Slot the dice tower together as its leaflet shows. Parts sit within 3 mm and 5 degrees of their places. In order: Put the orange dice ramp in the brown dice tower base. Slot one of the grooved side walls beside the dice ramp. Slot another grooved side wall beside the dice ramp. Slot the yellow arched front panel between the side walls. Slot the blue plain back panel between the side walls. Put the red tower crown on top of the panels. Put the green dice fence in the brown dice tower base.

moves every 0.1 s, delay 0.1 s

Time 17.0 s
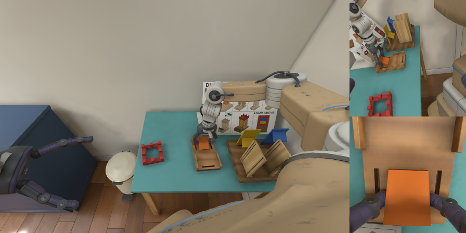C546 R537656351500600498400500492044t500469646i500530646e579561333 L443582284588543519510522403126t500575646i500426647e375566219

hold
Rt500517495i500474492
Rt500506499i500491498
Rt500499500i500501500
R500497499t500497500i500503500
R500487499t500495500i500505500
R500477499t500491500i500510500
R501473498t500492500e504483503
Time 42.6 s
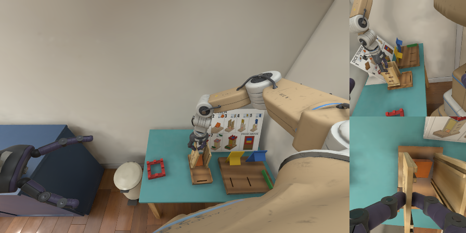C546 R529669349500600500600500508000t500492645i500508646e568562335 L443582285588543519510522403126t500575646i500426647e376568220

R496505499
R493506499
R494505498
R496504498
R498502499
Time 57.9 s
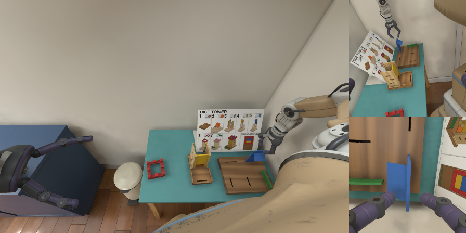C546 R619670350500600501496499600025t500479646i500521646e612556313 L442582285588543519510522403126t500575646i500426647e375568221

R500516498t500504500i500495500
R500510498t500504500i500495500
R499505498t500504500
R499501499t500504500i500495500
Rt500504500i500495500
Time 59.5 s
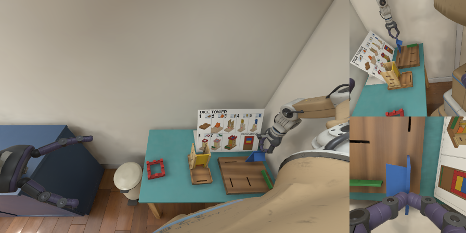C546 R619666350500600501496499600000t500493644i500504645e614553312 L442582285588543519510521403126t500575646i500426647e375568220

R467458502
R458465504499499500500
R452470505
R450474505
R449475504t500506497i500490495
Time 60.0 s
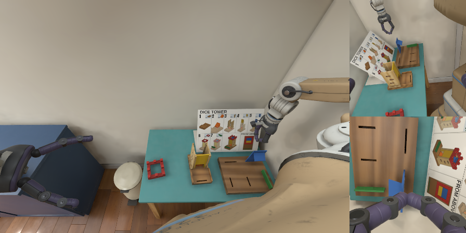C546 R599645352501600501494499600000t500494644i500504645e616545311 L442582285588543519510521403126t500575646i500426647e376568221

R450475504500499500500t500499500i500499500
R450475504
R450475504499499500500t500499500i500499500
R450476504e472499527
R449476504499499501500t500501501i500500501e468489529
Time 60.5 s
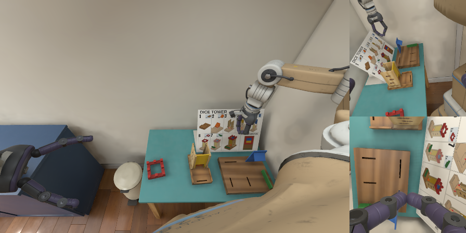C546 R572632355500600501493499600000t500491645i500505646e606547321 L442582285588543519510521403126t500575646i500426647e376568221

R451474505e466481528
R450474504t500502501e462479526 Le500498501
R451477504t500499500i500500499e460478523
R452485503500499500500t500505497i500491496e457481520
R457496503t500511494i500482491e459483516
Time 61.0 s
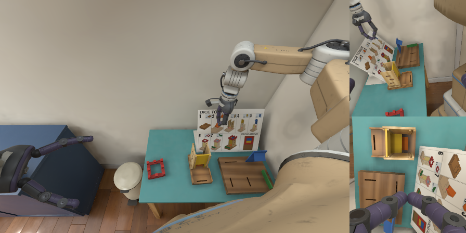C546 R546621358500600500492500600000t500491646i500506646e588537333 L442582285588543519510522403126t500575646i500426647e376568220

R470508502t500516492i500477488e468490511
R484516501t500508496i500488494e479499507
R495518499t500501499i500498499e489505504
R500515498
R501510498t500501499i500498499
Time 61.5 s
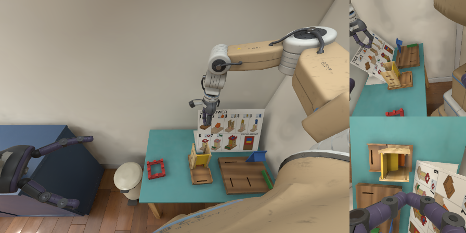C546 R535627359501600500492500600000t500492645i500504646e579535336 L443582285588543519510522403126t500575646i500426647e376568220

R501506499
R500502499
R500501498
hold
hold
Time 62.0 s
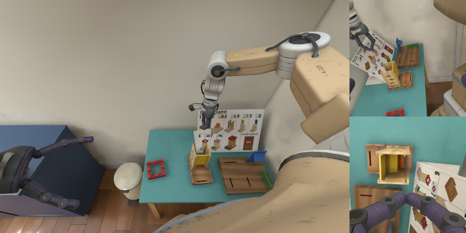C546 R535631359500600500492500600000t500491645i500505646e578537337 L443583285588543519510522403126t500575646i500426647e376568220

hold
hold
R500491498499500506500
R500484497499501513500
R500485493498501516500
R499491489498501516500
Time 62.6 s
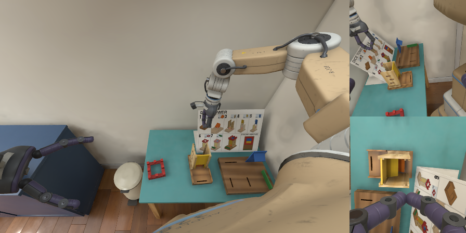C546 R535627358488599499492500600000t500491645i500505646e589537333 L443583285589543519510522403126t500575646i500426647e376568220

R498502491498501516500
R498511495498501515500
R500512498499501510500
R500508498
R500504498
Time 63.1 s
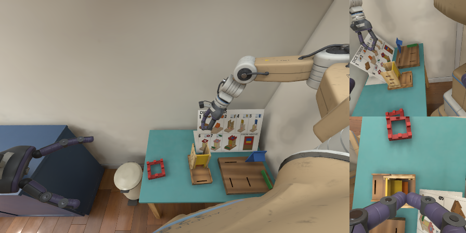C546 R533630356466594496494501600000t500491645i500505646e597541328 L442583285588543519510522403126t500575646i500426647e376568220

R500502498
hold
Ri500497499
hold
hold
R500498500
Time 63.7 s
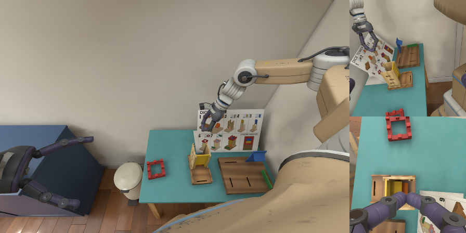C546 R533631356466594497494501600000t500491645i500505646e598542328 L442583285588543519510522403126t500575646i500426647e376568220

R501497502500500499500
R501497503500500498500
R501498503500501497500
R501498501
hold
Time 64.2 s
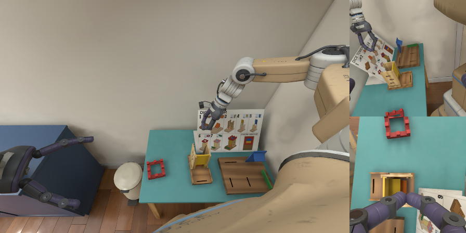C546 R534631357468595497495502600000t500491645i500505646e596542329 L442583285588543519510521403126t500575646i500426647e376568220

hold
hold
R515504497501500499500t500501500i500499499
R532510495501500497500t500495500i500506500
R544515494501500495500t500488501i500515501
R549516494501500495500t500487501i500517501
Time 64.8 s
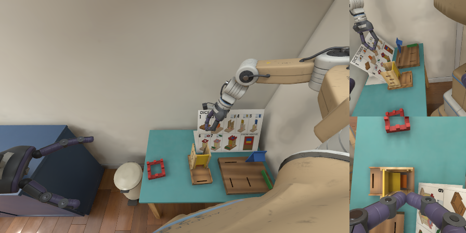C546 R541633357470595497495501600000t500490645i500506646e600542327 L443583285588543519510522403126t500575646i500426647e376568220

R550517494501500495500i500513501
R549517494500500494500t500496500
R549516494500500494500t500499500i500502500
R548516494501500494500
R550517493501500494500
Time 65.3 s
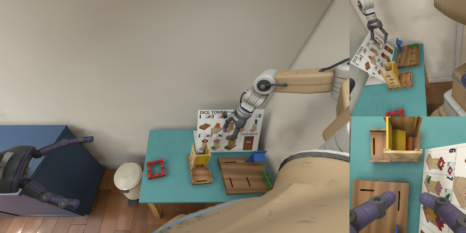C546 R567643355479598498495501600028t500477646i500522647e609544319 L442583285588543519510522403126t500575646i500426647e376568220

R550516493501500495500
R550516493501500495500
R549516494501501494500
R548516494501501494500
R547517494501500494500
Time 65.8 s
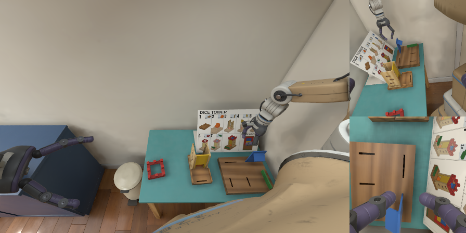C546 R594653352489599499495500600028t500477646i500522647e614546313 L442583285588543519510522403126t500575646i500426647e375568220

R546518494502500495500
R542519495502500495500
R532520495501500495500
R520519496501500496500
R509511498
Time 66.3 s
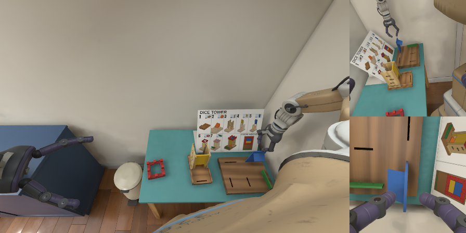C546 R617664350498600500495499600028t500477646i500522647e613550314 L442583285588543519510522403126t500575646i500426647e375568220

hold
hold
hold
R500511498
R500522498500501500500
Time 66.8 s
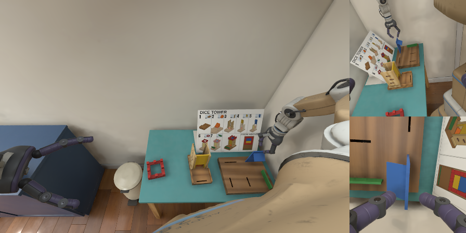C546 R619667350500600502495498600028t500477646i500522647e611553315 L442583285588543519510522403126t500575646i500426647e375568220

R499522498
R499517498
R499508498
hold
hold
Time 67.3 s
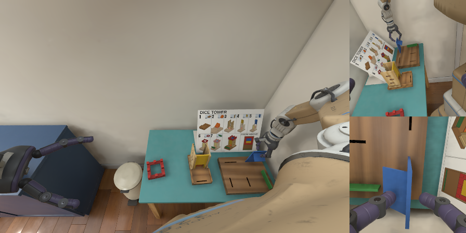C546 R619677350499600501496499600028t500477646i500522647e607560317 L442583285588543519510521403126t500575646i500426647e375568220

hold
Rt500505500i500495500
hold
Rt500505500i500495500
Rt500505500i500495500
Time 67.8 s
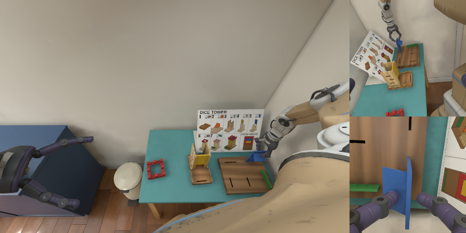C546 R619677350500600501496499600020t500482646i500518647e607560317 L442583285588543519510521403126t500575646i500426647e375568220

Rt500505500i500495500
R500499498t500505500i500495500
Rt500505500i500494500
Rt500505500i500494500
Rt500505500i500494500
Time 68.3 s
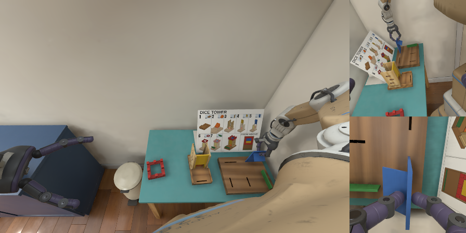C546 R619677350500600501496499600006t500489646i500511647e607560317 L442583285588543519510522403126t500575646i500426647e375568220

Rt500505500i500497500
Rt500503498i500494497
Rt500508495i500485492
Rt500513493i500478488
Rt500515493i500478488
R500495498t500514493
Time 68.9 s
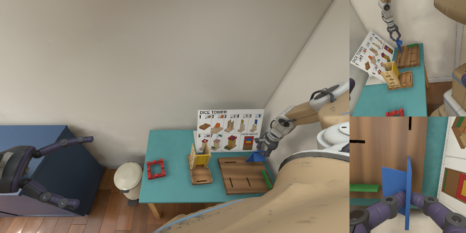C546 R619677350500600501496499600000t500492646i500508646e607560317 L442583285588543519510521403126t500575646i500426647e375568220

R500485499
R499473499
R495461498
R490452499
R478453501
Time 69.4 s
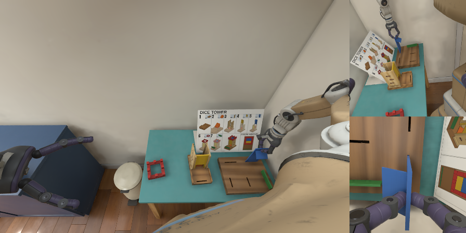C546 R619667350500600502496498600000t500492645i500508646e612552314 L442583285588543519510522403126t500575646i500426647e375568220

R466459502499499500500
R458466504
R453471505
R451474505499499500500
R450475504
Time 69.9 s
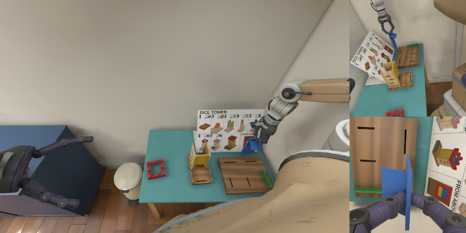C546 R598646352500600502495498600000t500492645i500508646e616544311 L442583285588543519510521403126t500575646i500426647e375568220

R450475504
R450475504
R450475504499499500500
R451476504e473495526
R450475504e469491527
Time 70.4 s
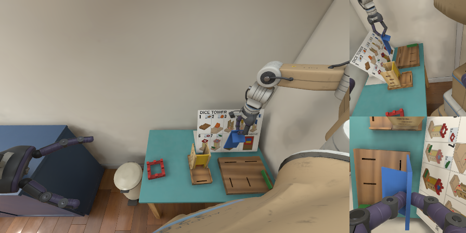C546 R575635355500600501494499600000t500492645i500508646e609543319 L442583285588543519510522403126t500575646i500426647e376568220

R450474504e466485525
R450475504499499500500e462481525
R452478504e459477522
R453486504e457478519
R456495504e457486516
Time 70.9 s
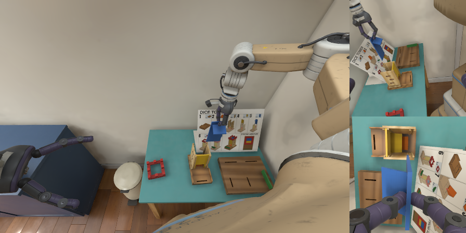C546 R546621358500600500492500600000t500492645i500508646e587532333 L443582285588543519510521403126t500575646i500426647e376568220

R470508502500499500500
R484518499
R495518499
R500514499
R501509499
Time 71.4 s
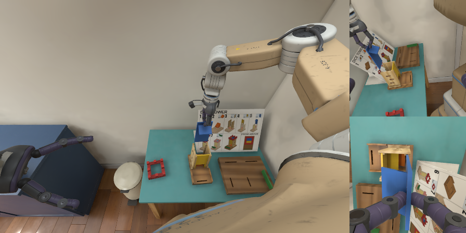C546 R535627359501600500492500600000t500492645i500508646e578534336 L443582285588543519510522403126t500575646i500426647e376568220

R500506498
R500503498
hold
hold
hold
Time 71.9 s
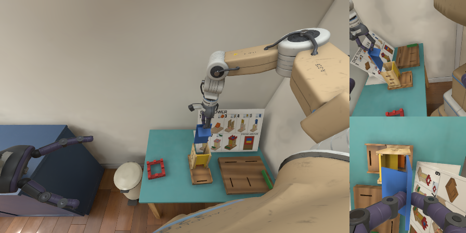C546 R535631359501600500491500600000t500492645i500508646e577536337 L443582285588543519510522403126t500575646i500426647e376568220

hold
R501500498
R501501498
R501501499
R501502499
R500503498
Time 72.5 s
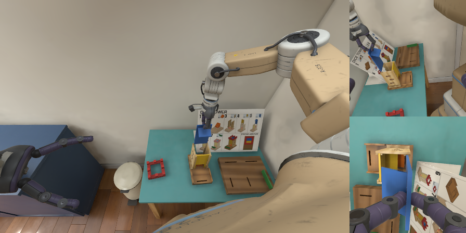C546 R535632359500600500492500600000t500492645i500508646e577536337 L443582285588543519510522403126t500575646i500426647e376568220

R500504498
R500505498
R501506498
R501503498
hold
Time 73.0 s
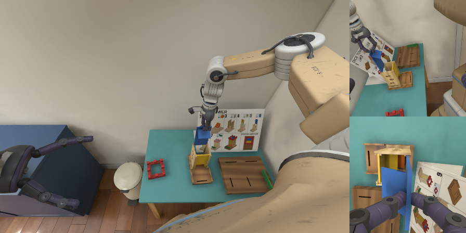C546 R536635359501600500491500600000t500492645i500508646e577538337 L443582285588543519510522403126t500575646i500426647e376568220

hold
R500505497
R500513497
R500520497
R500524497
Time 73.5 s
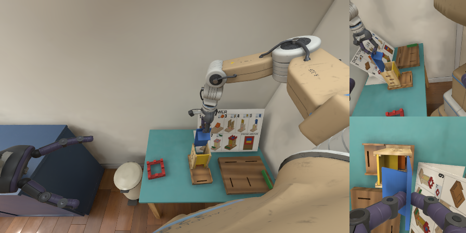C546 R535641358501600500492500600000t500492645i500508646e576541337 L443582285588543519510522403126t500575646i500426647e376568220

R500526498
R500528498
R500529498
R500529498501500501500
R500529498e493524497
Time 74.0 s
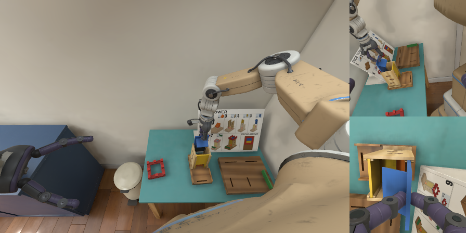C546 R535655358501600500492500600000t500492645i500508646e572549337 L443582285588543519510522403126t500575646i500426647e376568220

R500527498
R501524499
R500521499
R500516498
R500512498
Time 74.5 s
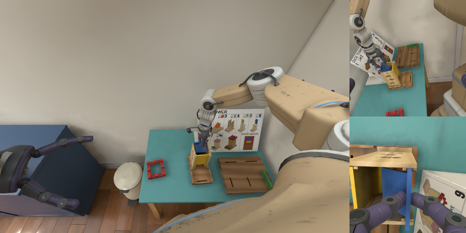C546 R535669358500600500492500600000t500492645i500508646e568560336 L443582285588543519510522403126t500575646i500426647e376568220

R500508498
R501505499
hold
hold
hold
R500499498t500510495i500483492
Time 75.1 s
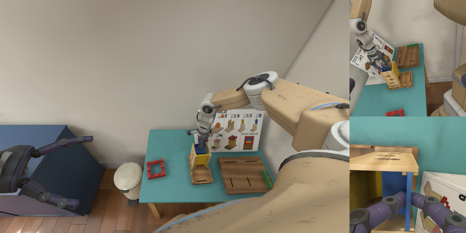C546 R535672358500600500492500600000t500493645i500508646e567563335 L443582285588543519510522403126t500575646i500426647e376568220

Rt500503499i500494498
Rt500499500i500501500
R500496498t500497500i500503500
R499484498500499500500t500495500i500505500
R496471498501495500500t500482500i500517500
R485470494503486500500t500472500i500528499e498480506
R472477490505476500500t500465500i500536500e486484506
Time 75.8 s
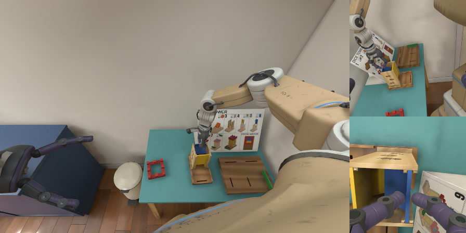C546 R534665358500600502486498599021t500480646i500518647e569557336 L443582285588543519510522403126t500575646i500426647e376568220

R464485488506471499500t500463500i500538500
R460491486506470499500t500465500i500538500
R459494486506470498500t500478500
R459496486506470498500t500489500
R460496486506470498500t500494499e461497498
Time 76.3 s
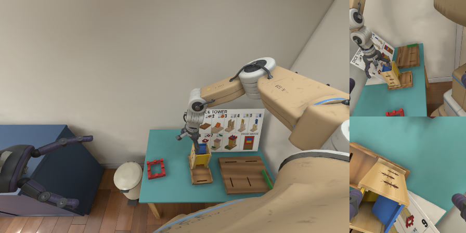C546 R514659352498599512438489578122t500431646i500570647e555554338 L443582285588543519510522403126t500575646i500426647e376568220

R460496486507471497500
R460496486507471496500t500498500
R459496486507471496500
R460497486507471495500t500501500
R460497487508472494500
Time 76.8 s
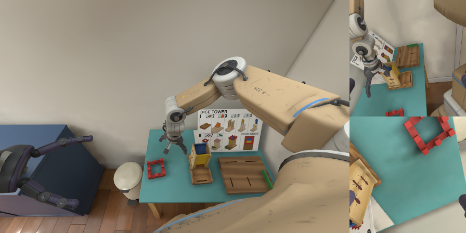C546 R495658346495598521408488538126t500427646i500572647e538553335 L443582285588543519510522403126t500575646i500426647e376568220

R460496487508472494500
R463496487507473494500
R468496488507476494500
R474497490506481495500e477507482
R486498495503490498500
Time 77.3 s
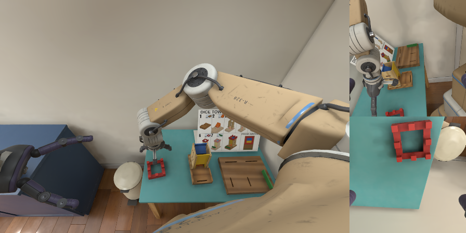C546 R473657339493595532401499484126t500428646i500572647e516554323 L443582285589543519510522403126t500575646i500426647e377568221

R497499498501497500500
hold
hold
hold
hold
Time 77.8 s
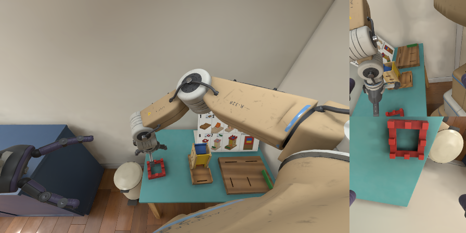C546 R470657338493594533402500478126t500428646i500572647e515555322 L443582285589543519510522403126t500575646i500426647e376568220

R503498500
R504499500
hold
hold
hold
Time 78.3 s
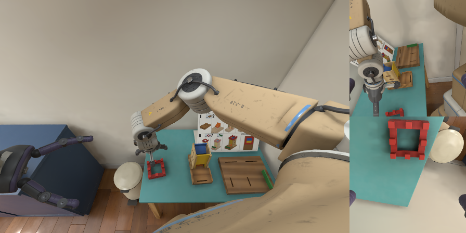C546 R471657339493594533402500478126t500428646i500572647e516555323 L443582285589543519510522403126t500575646i500426647e377568220

hold
R501501499e502509500 L502502499
R502507499e506519501 L502507499e501508503
R502514500e507528502 L502514499e501515503
R502519500e507533501 L502519500e501520503
R502524500e506536499 L502524499e501523502
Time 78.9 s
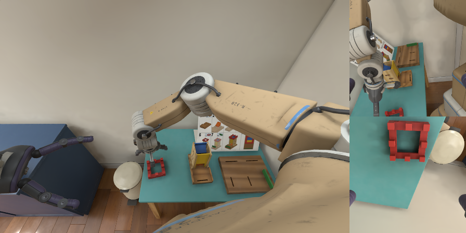C546 R470657339493594533402500478126t500428646i500572647e519561324 L443582285589543519510522403126t500575646i500426647e377570221

R501524500e505534498 L502524499e502522502
R502522499e504531498 L502522499e501521502
R502519499e503527499 L502519499e500519502
R502518499e502525500 L502518499e500519503
R502518499e502526499 L502518499e500519503
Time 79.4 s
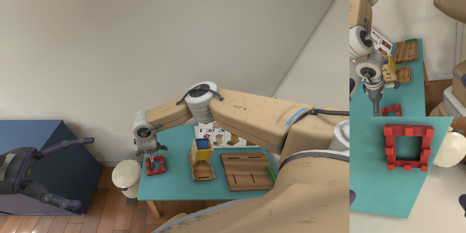C546 R471659339493594533402500478126t500428646i500572647e521564323 L443584285589542519510522403126t500575646i500426647e377569220

R502520500e502527499 L502519499e501520503
R501520500e502527498 L502520499e501520502
R501518499e501525499 L502518499e500519502
R502519499e502526499 L502520499e500520503
R502519500e502526499 L502519499e500520503
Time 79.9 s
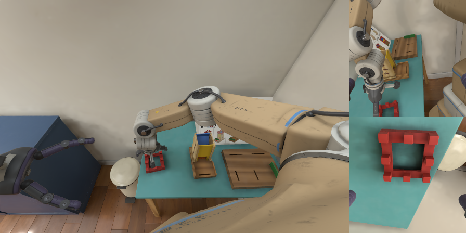C546 R471659338493594533402500478126t500428646i500572647e523567323 L443584285589543519510522403126t500575646i500426647e377569220

R501519499e502527498 L502519499e501520503
R501517499e501524499 L502517500e500518503
R502519499e502527499 L502520499e500520503
R502519500e503528499 L501518499e500520503
R502515500e503526499 L501514499e500519504
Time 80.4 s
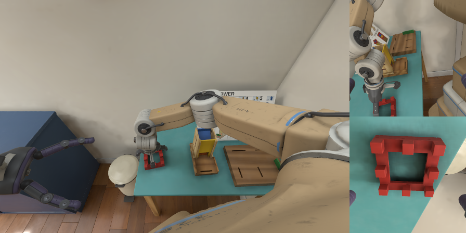C546 R471659338493594533402500478126t500428646i500572647e525572323 L443584284589543519510521403126t500575646i500426647e377571221

R501509500e502521499 L502509500e500513504
Re501512498
hold
hold
hold
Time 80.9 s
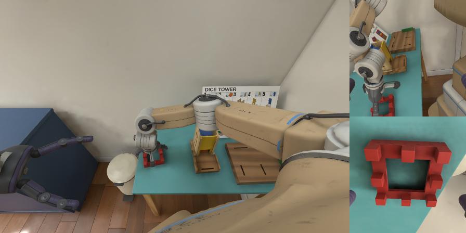C546 R471657338493594533402500478126t500428646i500572647e526572322 L443582284589543519510522403126t500575646i500426647e377569221

R502501499t500501500i500499500
R503511500t500506500i500495500
R504521500501500500500 L502499499
R503524500t500505500i500496500
R502521500t500503500i500496500
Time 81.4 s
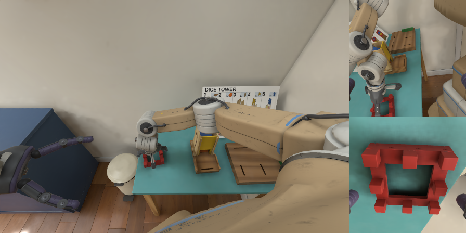C546 R471662338493594533402500478119t500432646i500568647e526575321 L443582284589543519510522403126t500575646i500426647e377569221

R501515499i500496500
R501509499t500502500i500496500
R501504499t500503500i500496500
Rt500503500i500496500
Rt500503500i500496500
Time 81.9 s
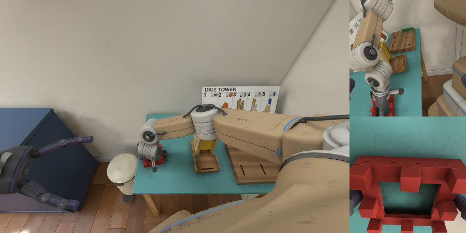C546 R471670339493594534402500478109t500437646i500562647e525578318 L443582284589543519510522403126t500575646i500426647e377569221

R502498500t500503500i500496500
Rt500503500i500496500
Rt500503500i500496500
Rt500502501i500495501
R501496499t500512501i500481501
R501486499t500521501i500467499
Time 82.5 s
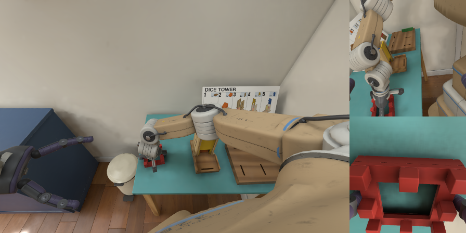C546 R471670339493594534402500478101t500441646i500557647e526578319 L443582284589543519510522403126t500575646i500426647e377569221

R501473499t500524501i500464498
R501459500500501500500t500525500i500462497
R502450500500502500500e497477512
R502444500500502500500e492467513
R504442500500502499500e490454515
